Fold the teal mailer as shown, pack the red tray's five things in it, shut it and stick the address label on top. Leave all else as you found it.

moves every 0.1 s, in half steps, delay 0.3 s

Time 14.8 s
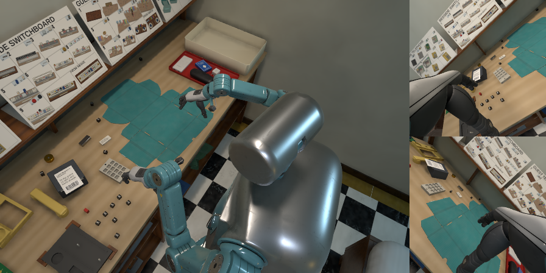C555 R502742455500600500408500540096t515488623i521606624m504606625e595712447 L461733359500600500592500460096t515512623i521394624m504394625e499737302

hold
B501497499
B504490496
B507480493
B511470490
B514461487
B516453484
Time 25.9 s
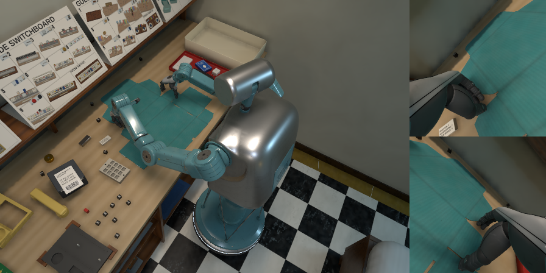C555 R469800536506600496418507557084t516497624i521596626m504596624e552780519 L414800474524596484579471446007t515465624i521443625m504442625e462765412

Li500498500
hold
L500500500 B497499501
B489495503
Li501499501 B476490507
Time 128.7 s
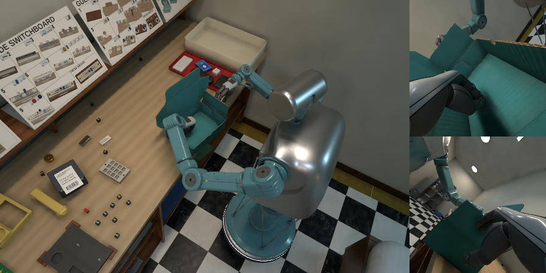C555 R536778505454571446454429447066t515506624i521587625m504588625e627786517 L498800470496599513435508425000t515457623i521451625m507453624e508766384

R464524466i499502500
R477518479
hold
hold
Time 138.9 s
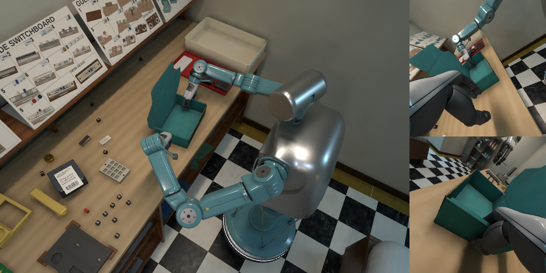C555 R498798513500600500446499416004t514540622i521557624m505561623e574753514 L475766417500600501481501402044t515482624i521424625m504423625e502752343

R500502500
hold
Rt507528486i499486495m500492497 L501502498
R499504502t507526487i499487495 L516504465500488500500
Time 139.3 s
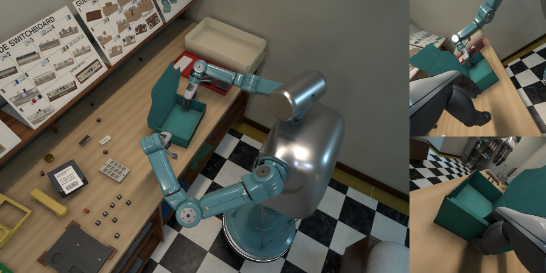C555 R497798513499600499446499416004t514540623i521557624m505561623e575753514 L474767418500600500481500402045t515483624i521423625m504423625e502752344

R501508503501498498500t506524489i499488496m500493498 L533506423500472500500t500499500i500501500m500501500
Rt505518492i500492497m499495498 L541508398500464500500
R502508501503498499500t504513495i500495499m499497499 L544508397500462500500
Rt502506498i500498499m500499499 L535506423501472498500t500496500i500502500
Rt500500499i499500500m501500500 L522502453501484498500t500499500i500501500m500501500
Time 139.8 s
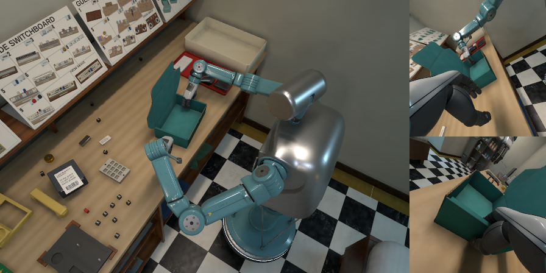C555 R497798513499600499447499416004t515540623i521557624m505561623e574752514 L477767412500600500488500401045t515483624i521423625m504423625e507752333

Rt500499500i500501500m501501500 L512504468499488497500
L513504471498490499500e537410454
R502504501500498500500 L516502470500490500500
L515500472500490500500
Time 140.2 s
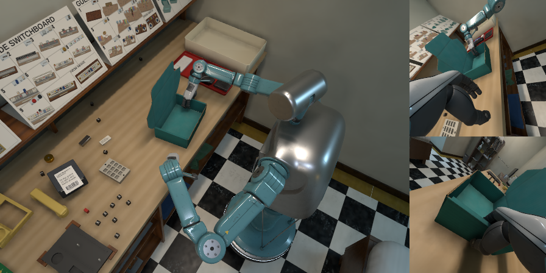C555 R497799513499600500448500415006t514538623i521558625m504562623e574752514 L485768393500600501513501401041t515481624i521425625m504424625e521742310

R500502500t501498500i499502499m500502500 L514502469500488500500
L519504445500480500500e567394492
R499500497501498498500m500502500 L532506415500470500500t500499500i500501500m500501500e598394489
R501498498500496500500t500493501i500504501m500504501 L543506398500464500500t500497500i500502500
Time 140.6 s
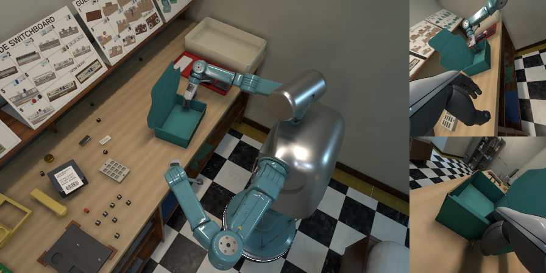C555 R498799513500600500449500414009t514537623i521559625m505563623e574752514 L489769386500600500520500402041t515481624i521425625m504425625e530715302

R499498497500496500500t500493501i501504501 L544506397501462498500t500499500i500501500
R498490499t500491501i501506501m499505501 L531506431501474498500
R500476500t500495501i500503501m499501501 Lt500501500i500499500
R499464502t500493500i500506500m500504501 L502504496
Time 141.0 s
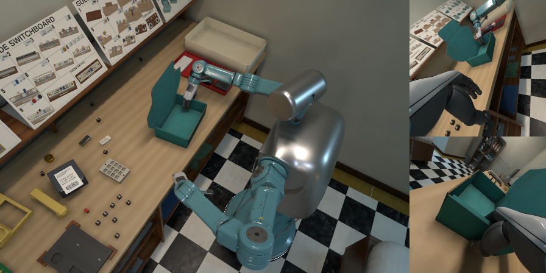C555 R498799513500600500450500414014t515534623i520562624m505565624e573752513 L495770370499600500540500408040t515481624i521426625m504426625e549695300

R499454502t500495500m500502501
R500426500 L500500500498500499500
R502400501m500501500
R517412506500506500500t500498500i500502500m500502500 L500500500
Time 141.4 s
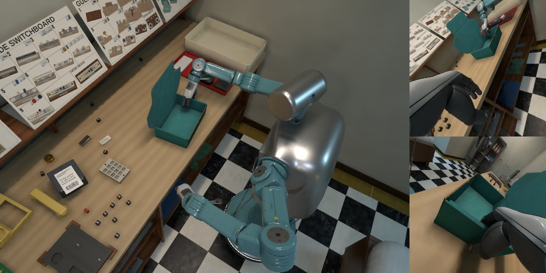C555 R497795513500600500450500413028t515526624i521568625m504569625e573750514 L499770361500600501550501414039t515480624i521426625m504426625e560692299

R540442514500516500500
R561472522498524499500t500495500i500505500m500504500
R572488526498528499500t500498500i500502500m500502500
R578496527498528499500t500494500i500505500m500505500
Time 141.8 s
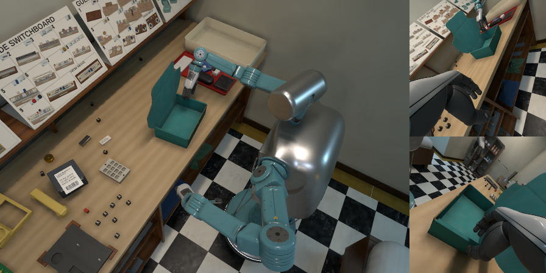C555 R498778513500600500450500413034t515522624i521571625m504571625e574745517 L499770361500600500550500414040t515481624i521426625m504426625e559691299

R578498527498528499500t500498500i500501500m500502500e586534542
R578498527498528499500t500493500i500506500m500506500
R577496526500528500500t500499500i500501500m500501500
R577496526500528500500t500494500i500507500m500506500
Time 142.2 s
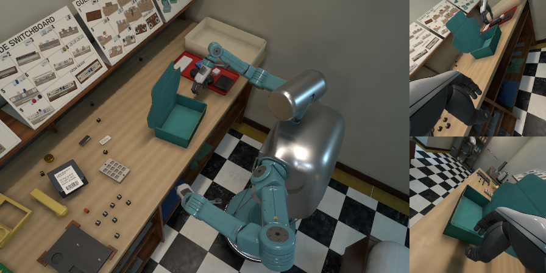C555 R514772519500600500433500426042t515519624i521575625m504575625e590755527 L499770361500600500550500414040t515481624i521426625m504426625e559691299

R574496527498528499500t501495500m500505500
R551498519499520497500
R521500506
Rt500499500
